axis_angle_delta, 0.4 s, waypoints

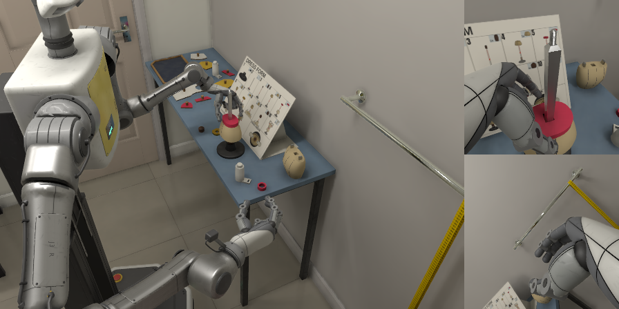R 502 -234 1160, 10 99 -3, 99 -10 4, 37, tips 14 24 134, 26 77 135, 7 77 135, -11 43 71. L 488 438 973, 15 -51 -85, -95 -31 2, 52, tips 11 -3 134, 17 -96 135, 7 -46 78, -11 -43 70. Base. Camera 385 -935 1916, 6 77 -64, 100 -9 -1

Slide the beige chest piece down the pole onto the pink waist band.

right position: 0.0 0.0 0.0; gripper: 3.7; thumb: 0.0 0.1 0.0; index: 0.0 0.0 0.0; ring: 0.0 0.0 0.0
left position: -0.5 2.0 3.1; rotation: -0.83 0.56 0.09 0.1; gripper: 5.3; thumb: 0.0 -0.1 0.0; index: 0.0 -0.2 0.0; middle: 0.0 0.0 0.1; ring: 0.0 0.0 0.2
base: 0.0 0.0 0.0
